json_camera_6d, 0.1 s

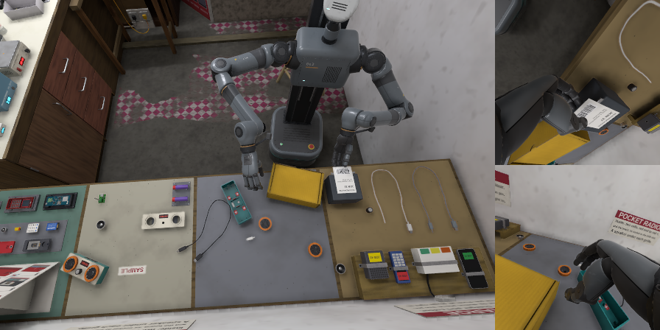R 54 65 990, 36 63 69, -22 77 -59, 51, tips 17 13 123, 27 81 125, 6 81 124, -16 81 121. L 440 2 1069, -19 95 -26, -3 -27 -96, 26, tips 17 -25 124, 25 -68 125, 6 -68 125, -14 -68 121. Base. Camera 1097, -3 -37 -93
{"right": {"position": [0.054, 0.065, 0.990], "rotation": [0.908, -0.064, -0.415, -0.217, 0.774, -0.595], "gripper": 0.051, "thumb": [0.017, 0.013, 0.123], "index": [0.027, 0.081, 0.125], "middle": [0.006, 0.081, 0.124], "ring": [-0.016, 0.081, 0.121]}, "left": {"position": [0.440, 0.002, 1.069], "rotation": [0.981, 0.179, -0.081, -0.029, -0.273, -0.962], "gripper": 0.026, "thumb": [0.017, -0.025, 0.124], "index": [0.025, -0.068, 0.125], "middle": [0.006, -0.068, 0.125], "ring": [-0.014, -0.068, 0.121]}, "base": [0.000, 0.000, 0.000]}

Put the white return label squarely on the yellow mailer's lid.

{"right": {"position": [0.054, 0.065, 0.990], "rotation": [0.908, -0.064, -0.414, -0.217, 0.774, -0.596], "gripper": 0.051, "thumb": [0.017, 0.013, 0.123], "index": [0.026, 0.080, 0.125], "middle": [0.006, 0.080, 0.124], "ring": [-0.016, 0.082, 0.121]}, "left": {"position": [0.441, 0.009, 1.067], "rotation": [0.980, 0.181, -0.081, -0.029, -0.272, -0.962], "gripper": 0.026, "thumb": [0.017, -0.025, 0.124], "index": [0.025, -0.068, 0.124], "middle": [0.006, -0.068, 0.125], "ring": [-0.015, -0.069, 0.121]}, "base": [0.000, 0.000, 0.000]}
